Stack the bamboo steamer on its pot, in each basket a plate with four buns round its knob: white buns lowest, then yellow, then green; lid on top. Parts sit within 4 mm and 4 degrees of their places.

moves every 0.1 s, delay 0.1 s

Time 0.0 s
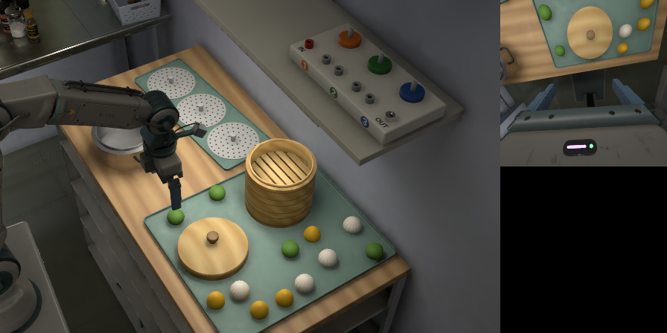C547 R462794503500600499547499412110e393699462

hold
B500500503
B500500510
B500500520
B500500532
R499500501 B500500542
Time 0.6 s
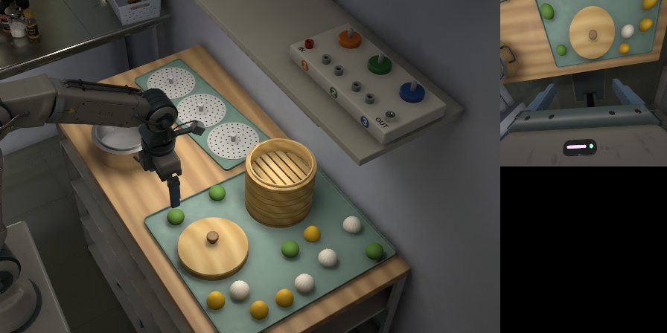C547 R461794505500600499549499413110e393699463

B500500550
B500500557
B500500564
B500500571
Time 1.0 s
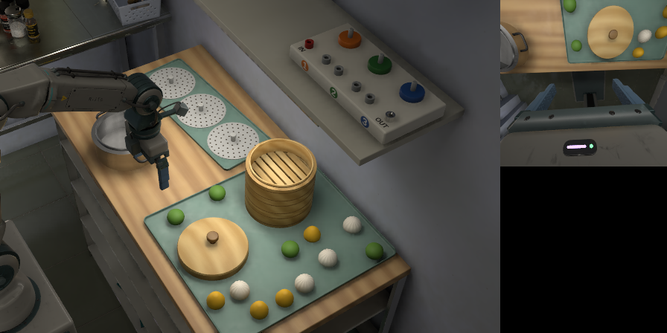C547 R451794518500600499561499420110e390699467

B500500577
B500500581
R499500501 B500500584
B500500585
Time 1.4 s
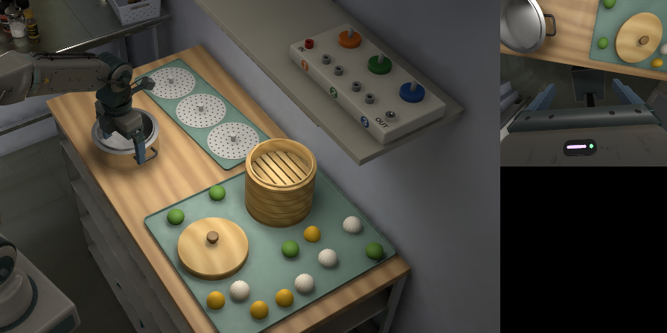C547 R433794535500600499576499435110e384699472

B500500586
B500500585
B500500582
B500500578
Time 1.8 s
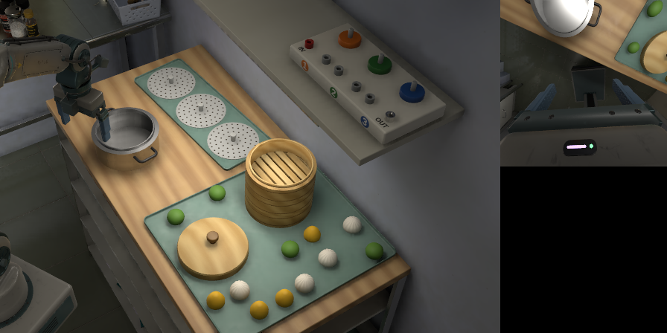C547 R407794550501600499590499456110e376699476

B500500573
B500500568
R501500500 B500500561
B500500552
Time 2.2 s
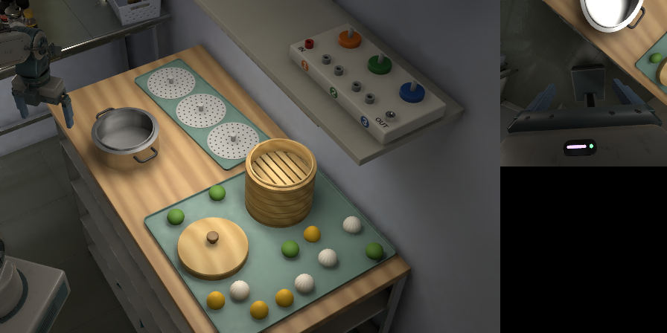C547 R383794557501600499597499476110e368699478

B500500543
R501500500 B500500534
B500500524
R501500499 B500500514
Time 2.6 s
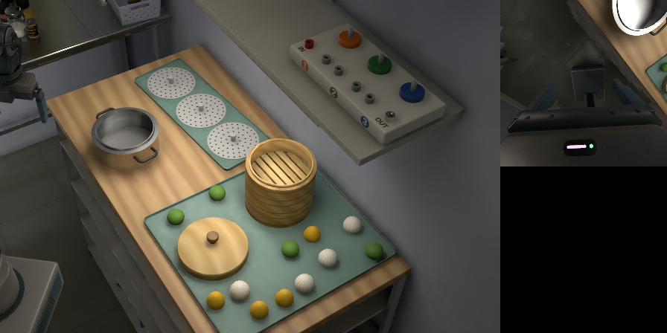C547 R368794558501600500599499489110e363699479

B500500503
R501499500 B502500493
B505500481
R501500501 B508500469
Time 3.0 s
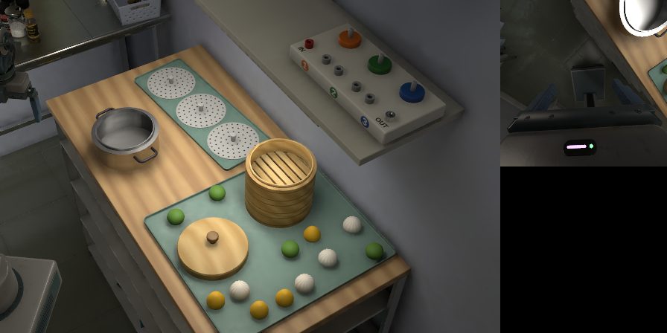C547 R366794558501600500600499491110e362699479

B511500458
R501500500 B513499449
R501500500 B516499441
B518499435
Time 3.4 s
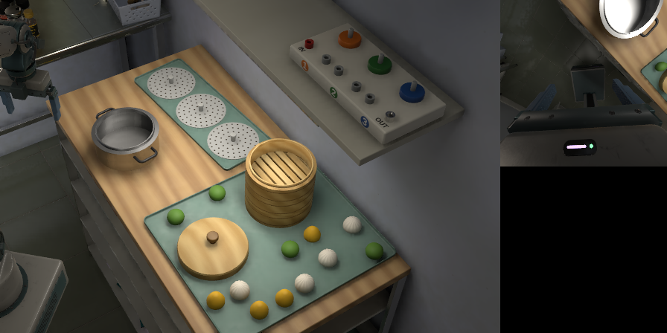C547 R379794562501600500598499480110e367699483

R501500500 B520499429
B521498423
B522498419
R501500500 B522498417
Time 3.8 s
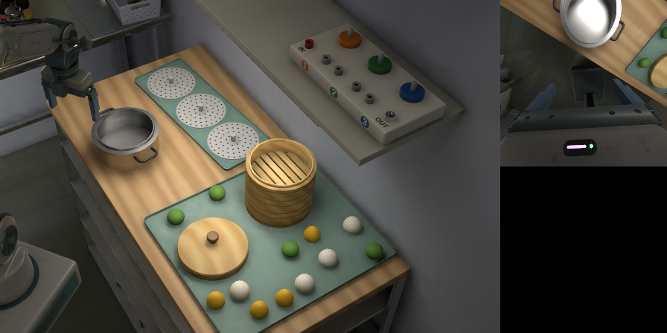C547 R405794564501600499592499461110e377699489

B522498417
B522498417
B522498419
B521498423
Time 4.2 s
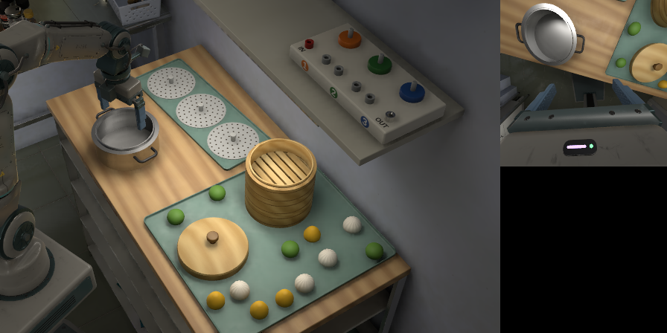C547 R435794559500600499580499440110e390699493

B520498428
B518498435
B516499443
B513499451
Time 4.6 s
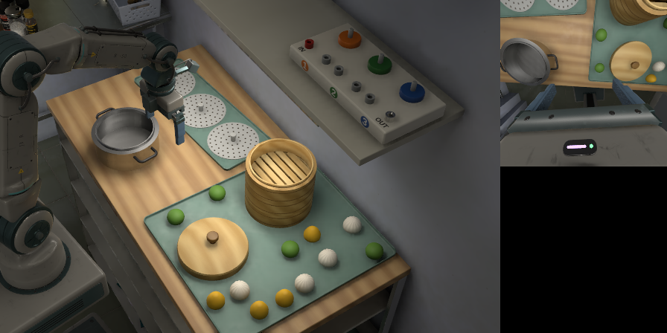C547 R460794549500600499565499424110e402699495

R499500500 B511499460
B508499469
B506499480
B503499490
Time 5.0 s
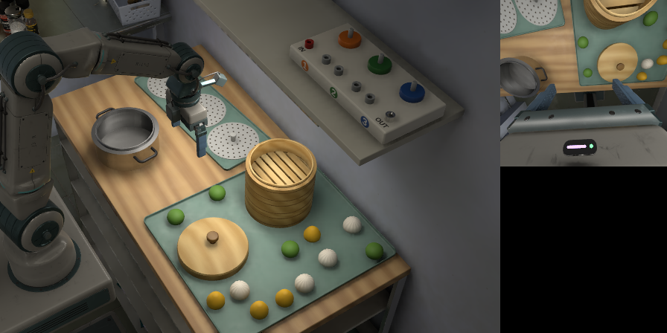C547 R473794541500600499556499417110e409699494

R499500501
R499500501
hold
hold
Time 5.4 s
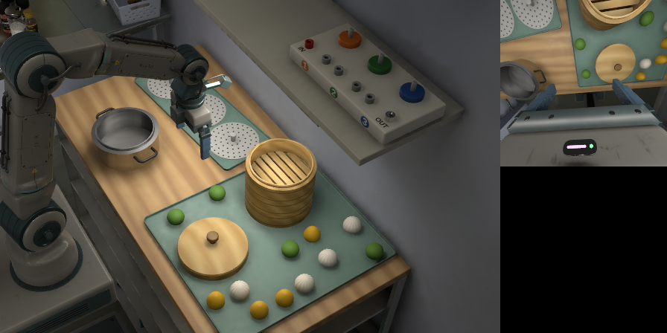C547 R475794540500600499554499416110e410699494

R510499505501499500460 B500500500
R520500510502497498460
R529506514504494495460
R533512515506491491464
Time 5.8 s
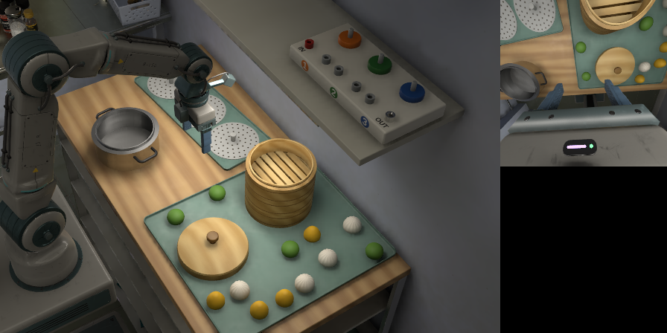C547 R478794543501600501556500417070e412700496

R535515516508490489500
R536516517509489489500
R538517518509489490500
R539519519509488491500
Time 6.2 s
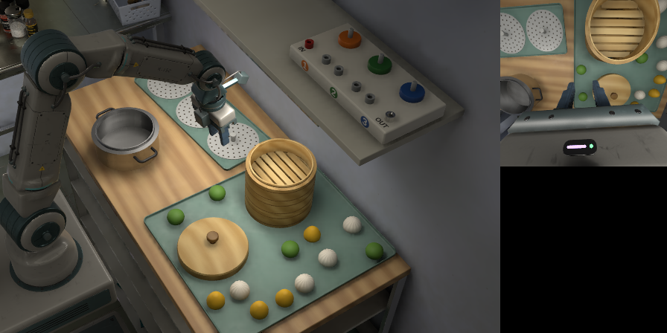C547 R491799549512599510565500424034e419702500

R540522520506487494500
R539523518502488498500
R531523515498491502500
R519521509495495503500
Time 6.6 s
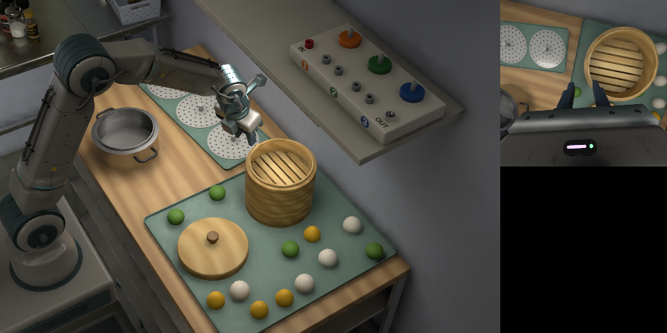C547 R509809558517596522579500439034e432709506

R509512504496498502500
hold
hold
hold
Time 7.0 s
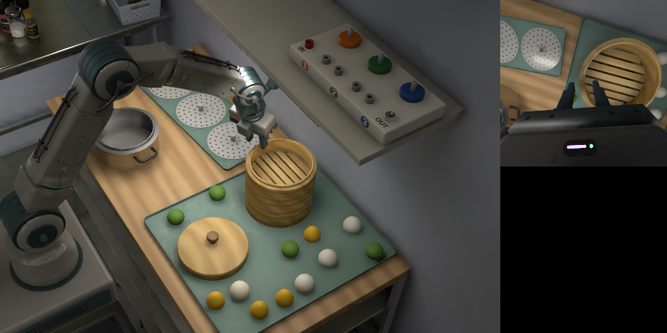C547 R514814560513597518582500442034e440714510

R497511501
R495522502
R496526502
R499522501500500500481
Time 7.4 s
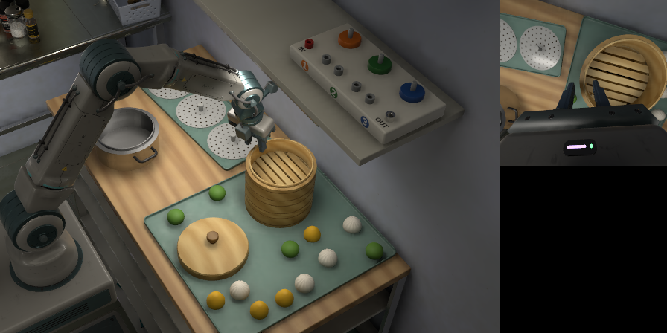C547 R513819560513597518582500442034e441715511

R500514500
hold
hold
R500500499500500500485
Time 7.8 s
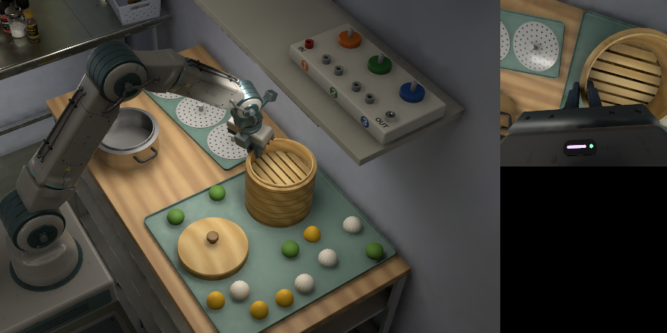C547 R513825561513597518582500442015e443717513

hold
hold
hold
R500490500
R498480500
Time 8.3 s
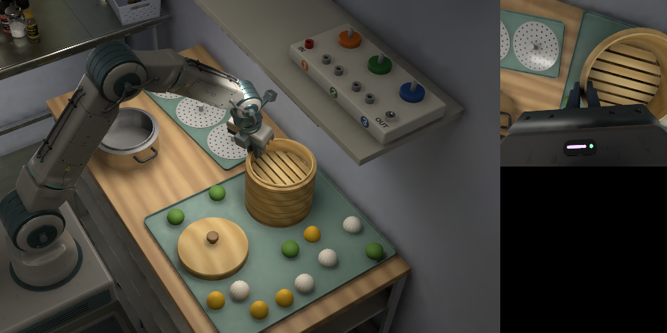C547 R512825561513597518582500442012e443717513

R491477503
R481481506
R467490512
R455497516
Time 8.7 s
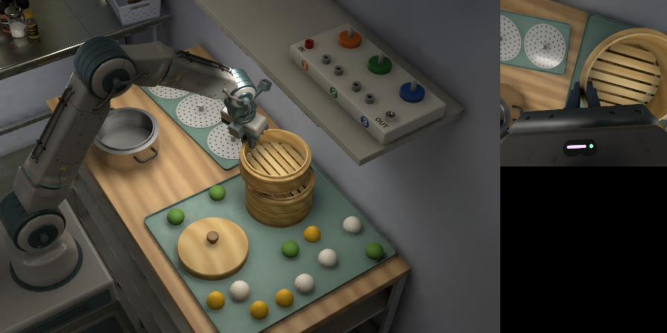C547 R507816562513597519582500442012e438713511

R447501519
R445502520
R446503519
R446504518
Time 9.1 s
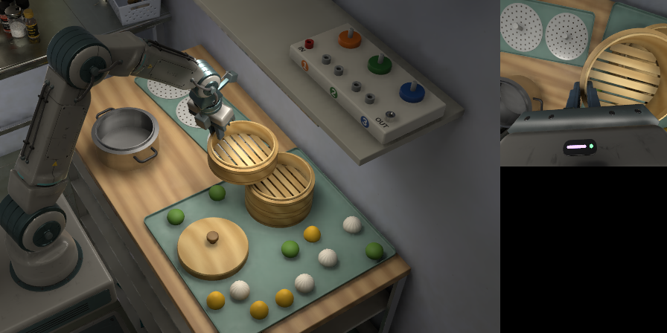C547 R485817570513597518582500442012e426708511

R446504518
R446503519
R446503519
R447503519
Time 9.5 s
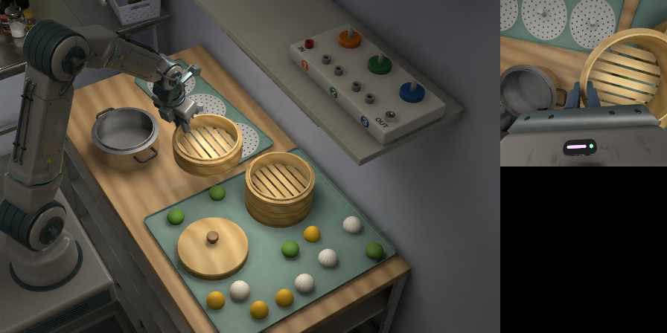C547 R463819577514597519582500442012e416705512

R447504518
R449506518
R458510515
R470514510
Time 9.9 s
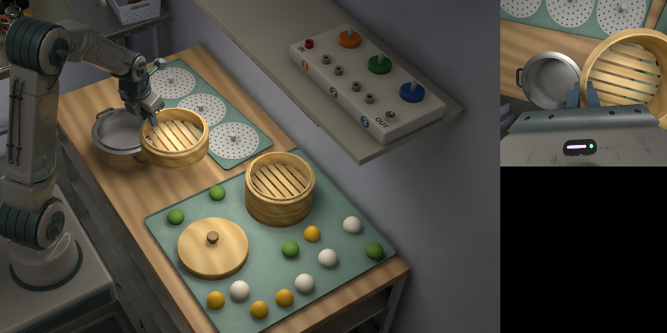C547 R441821585514597519582500442012e407704515

R485510505
R495504501
hold
hold
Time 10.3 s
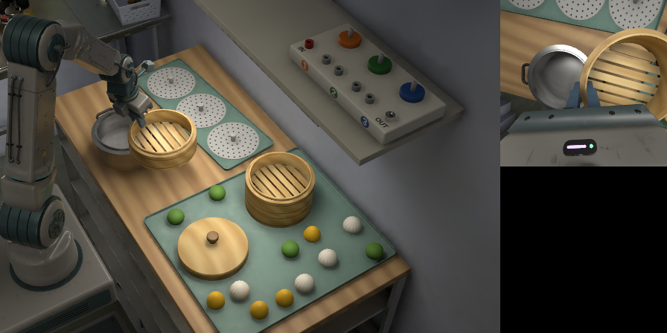C547 R435824587513597519582500442012e404705518

hold
R500499500
R493499505
R480499515
R467500525499500500500
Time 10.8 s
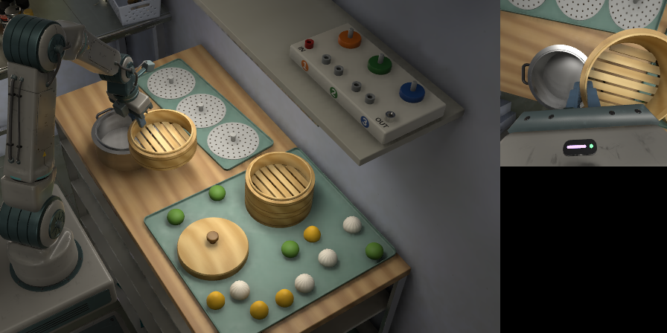C547 R435824587513597519582500442012e404705518

R459500531
R456500534
R455502535
R461505530
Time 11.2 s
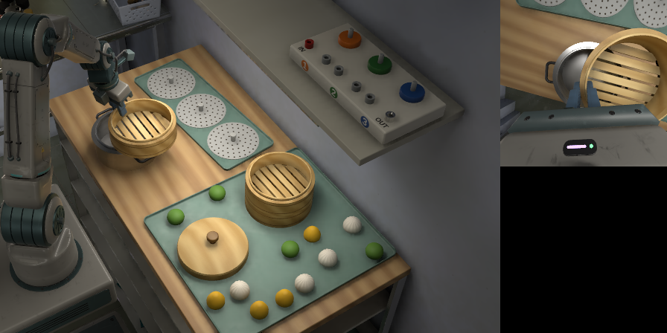C547 R419824599513597518582499442012e397708525

R473510521
R485511510
R495511504e495505508
R499509500e497504506
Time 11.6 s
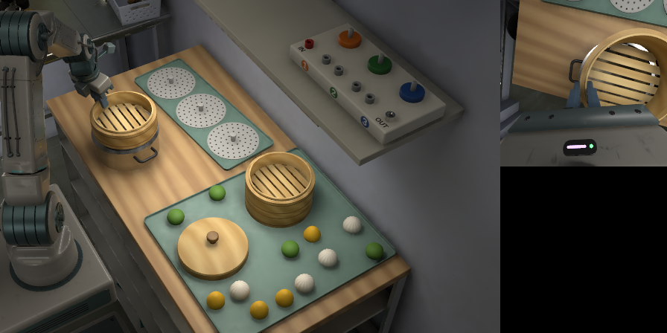C547 R406828608513597518582499442012e392712532

R500509499e498503505
R500507499e499503504
Re500502502
R500500500500500501500
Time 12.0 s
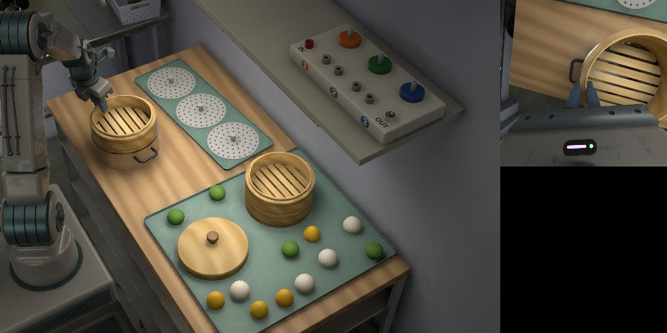C547 R406832608514597518582499442012e391714534

R501500500
hold
hold
R500499500
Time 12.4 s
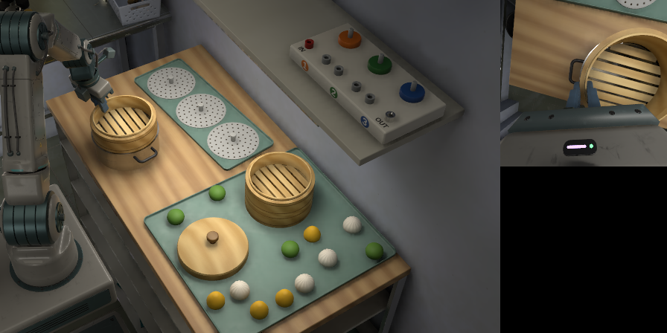C547 R406832609513597518582500442012e391714534

R500497500
R501497500
R502499501
hold
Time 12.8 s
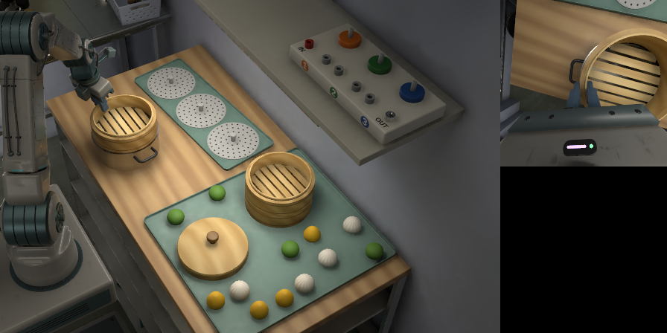C547 R406831609512598518582500442012e392713534

R500501500
R500501500
hold
hold
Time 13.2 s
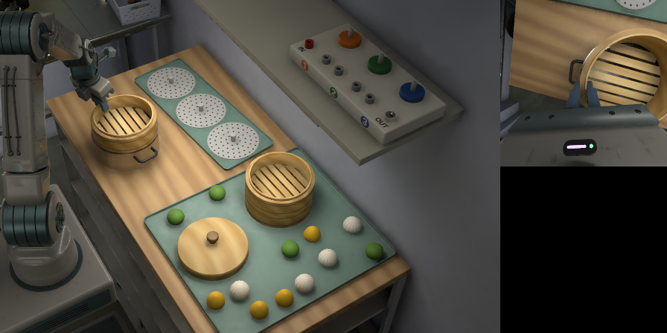C547 R407831609513597518582500442012e391714534

hold
R500500500501500500516
hold
hold
hold
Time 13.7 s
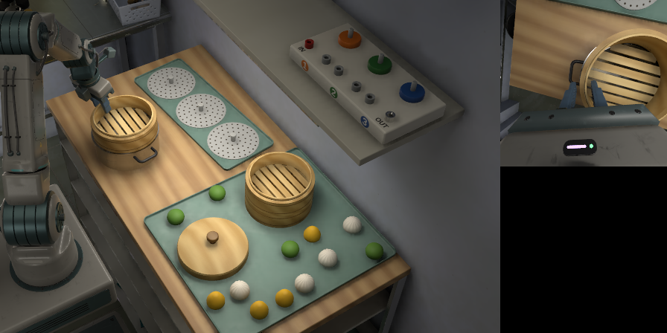C547 R406832609513597519582500442028e391714534

hold
hold
R501485501
R504471505
R513468517500499500500
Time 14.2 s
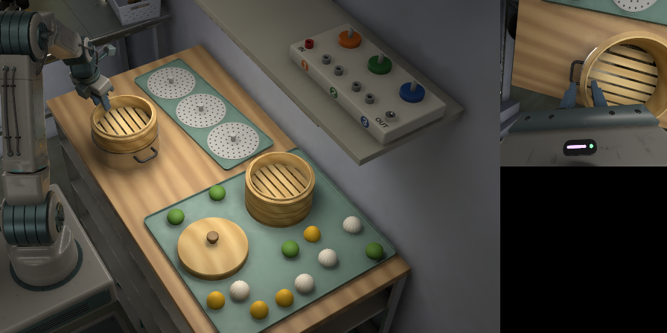C547 R407828609513597519582500442028e391713533

R522477530500498500512
R529491542501497500500
R532502546502496499500
R533510546502495499500
